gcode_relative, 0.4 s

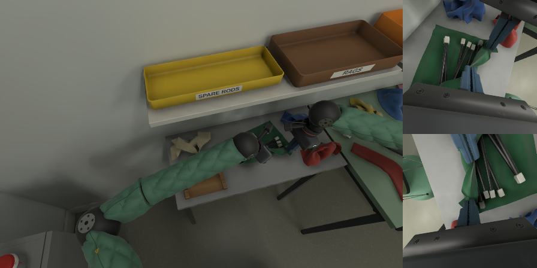R 690 -201 50, -6 20 -98, 100 4 -5, 2. L 708 -104 54, 19 -64 -75, -96 -29 1, 2. Base. Camera 417 211 748, 52 -9 -85, -21 -98 -3

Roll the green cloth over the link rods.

T1 G91 G1 X14.7 Y-4.2 Z9.0 A2.9 B5.9 C-14.8 S0.0
T2 G91 G1 X2.5 Y2.1 Z5.4 A0.6 B1.3 C-0.7 S0.0
